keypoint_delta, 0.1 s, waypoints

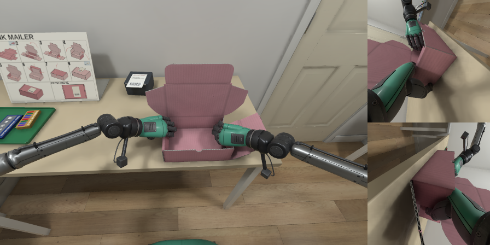R 149 480 380, -8 57 82, -100 -1 -9, 0, tips 10 42 124, 21 57 126, 3 54 125, -12 53 121, -28 52 109. L -78 488 372, 11 86 50, -99 16 -5, 10, tips 16 -47 121, 21 -72 124, 4 -73 124, -12 -74 121, -27 -77 109. Base. Head -2 41. Camera 1289, 0 74 67, 100 -1 0

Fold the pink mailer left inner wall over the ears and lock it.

R501512501500498500500498500t506515495i499489496m501495498r500500500l500499500 L500500501510497501489501500t502479490i500509498m500508498r500505500l500502500 B500500500 E499500
